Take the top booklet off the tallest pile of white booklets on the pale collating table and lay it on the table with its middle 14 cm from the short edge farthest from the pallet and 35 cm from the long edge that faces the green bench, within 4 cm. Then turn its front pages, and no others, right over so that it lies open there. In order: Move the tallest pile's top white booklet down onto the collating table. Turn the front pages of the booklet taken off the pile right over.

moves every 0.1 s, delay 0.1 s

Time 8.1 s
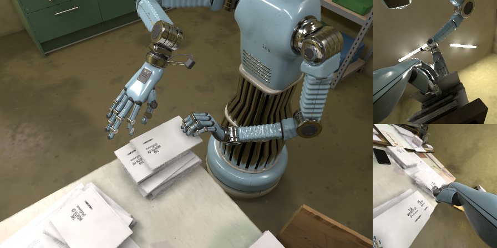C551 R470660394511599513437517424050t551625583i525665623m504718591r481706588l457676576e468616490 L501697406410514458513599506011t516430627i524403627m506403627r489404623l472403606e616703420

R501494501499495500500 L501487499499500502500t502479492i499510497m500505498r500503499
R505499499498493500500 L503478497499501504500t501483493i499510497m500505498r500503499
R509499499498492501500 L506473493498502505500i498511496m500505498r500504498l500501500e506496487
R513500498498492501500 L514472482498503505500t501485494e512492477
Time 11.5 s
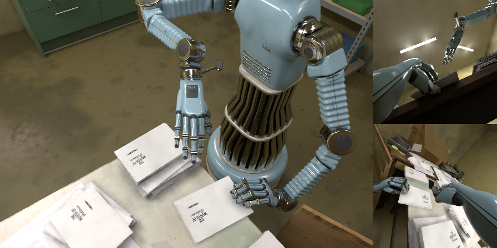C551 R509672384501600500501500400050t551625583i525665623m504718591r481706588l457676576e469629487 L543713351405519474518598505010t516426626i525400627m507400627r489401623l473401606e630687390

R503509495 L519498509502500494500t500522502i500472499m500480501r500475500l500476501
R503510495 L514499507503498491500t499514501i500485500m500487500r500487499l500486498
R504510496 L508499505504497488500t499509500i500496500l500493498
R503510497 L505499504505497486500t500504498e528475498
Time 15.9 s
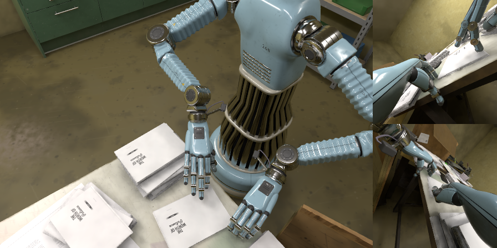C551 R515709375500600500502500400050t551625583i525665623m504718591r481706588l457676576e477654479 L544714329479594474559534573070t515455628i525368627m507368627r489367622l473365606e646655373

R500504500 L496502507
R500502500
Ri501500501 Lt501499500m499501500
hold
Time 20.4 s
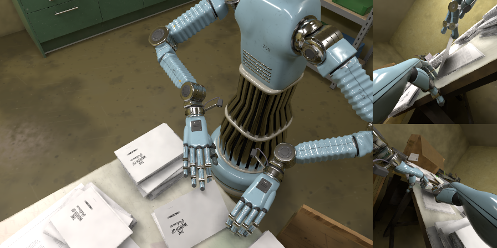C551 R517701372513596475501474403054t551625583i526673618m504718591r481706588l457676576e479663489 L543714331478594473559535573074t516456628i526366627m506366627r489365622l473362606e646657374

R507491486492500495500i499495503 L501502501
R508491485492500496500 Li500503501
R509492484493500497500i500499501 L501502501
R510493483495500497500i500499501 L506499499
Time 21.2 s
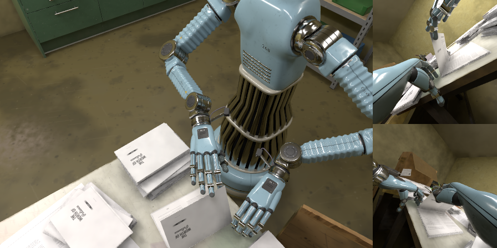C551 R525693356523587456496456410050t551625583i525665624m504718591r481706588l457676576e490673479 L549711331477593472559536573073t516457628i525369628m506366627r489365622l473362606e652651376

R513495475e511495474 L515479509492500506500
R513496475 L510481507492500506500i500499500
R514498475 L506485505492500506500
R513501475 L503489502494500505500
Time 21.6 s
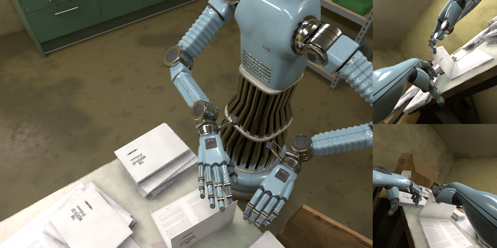C551 R531691346523587456497455411050t551625583i525665624m504718591r481706588l457676576e494671470 L554703334471588464556547569074t516457628i525366627m506366627r489365622l473362606e658650380

R512503477 L502493501
R510505481 L500497501499500501500
R508505485
R504503492 L500500500
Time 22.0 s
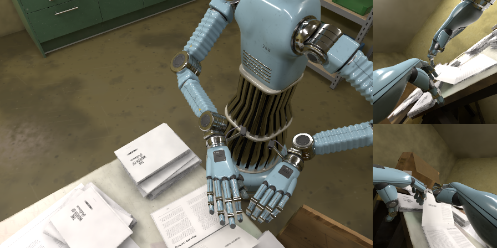C551 R536693335523587456497456410050t551625583i525665624m504718591r481706588l457676576e503670459 L555700335466585459553553566074t516457628i525366627m506366627r489365622l473362606e660651383

hold
hold
hold
R500491506502502500500 L500498501499500500500
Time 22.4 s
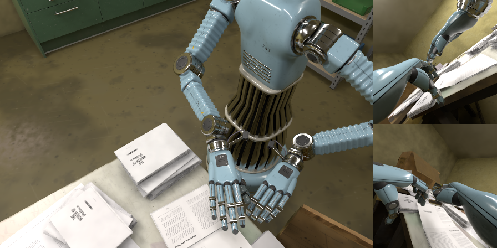C551 R537693334523587456497455411050t551625583i525665624m504718591r481706588l457676576e504670459 L555700334466585459553553566074t516457628i525366627m506366627r489365622l473362606e660651383

R499482514505505500500 L500495501498500501500
R497475527507506501500e482494511 L501492501497500502500
R495474537508506501500e477493516 L502491501497500503500
R493475543508506501500e477493519 L502491501497500503500
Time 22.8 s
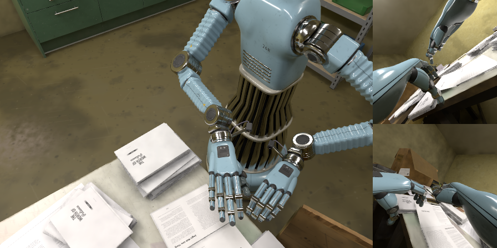C551 R536687340520589460491461408050t551625583i525665624m504718591r481706588l457676576e500670462 L555698334465583457553556564074t516457628i525366627m506366627r489365622l473362606e660651384

R493478546507505500500e478494520 L501491501496500503500
R493480546506504500500 L501491501496500503500
R493482545506504501500 L501491501497500503500
R494484539505503501500 L501492501497500503500
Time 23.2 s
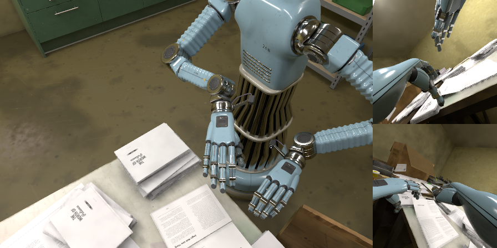C551 R533677359516593467483470406050t551625583i525665624m504718591r481706588l457676576e491668471 L555694334461579452550561561074t516457628i525366627m506366627r489365622l473362606e661652385

R495489532504502500500 L501494501497500502500
R496493523503501500500 L501496500
R498495516503501500500 L500497500499500501500
R499497509
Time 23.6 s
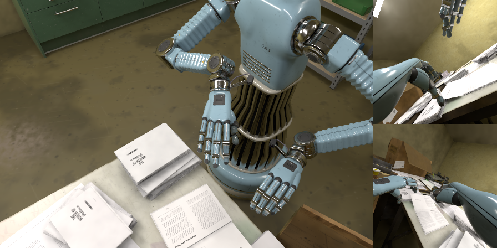C551 R531672373515595471480474406050t551625583i525665624m504718591r481706588l457676576e486667477 L555691335459576450548565559074t516457628i525366627m506366627r489365622l473362606e662652387

hold
hold
hold
hold
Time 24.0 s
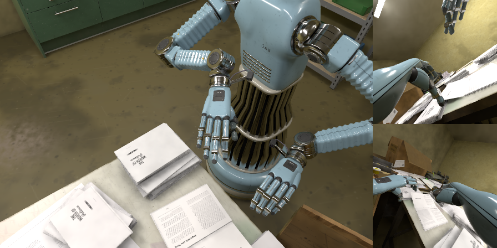C551 R530671376514595472479476405050t551625583i525665624m504718591r481706588l457676576e485666478 L555691335458576449548566559074t516457628i525366627m506366627r489365622l473362606e662653387

hold
hold
hold
hold
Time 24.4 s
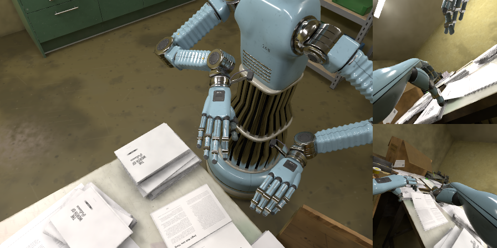C551 R530671376514595473479476405050t551625583i525665624m504718591r481706588l457676576e485666478 L555691335458576449548566559074t516457628i525366627m506366627r489365622l473362606e662653387

hold
hold
hold
hold
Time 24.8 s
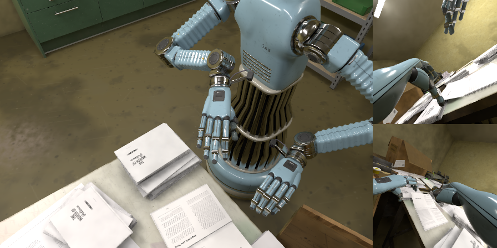C551 R530671376514595473479476405050t551625583i525665624m504718591r481706588l457676576e485666478 L555691335458576449548566559074t516457628i525366627m506366627r489365622l473362606e662653387

done
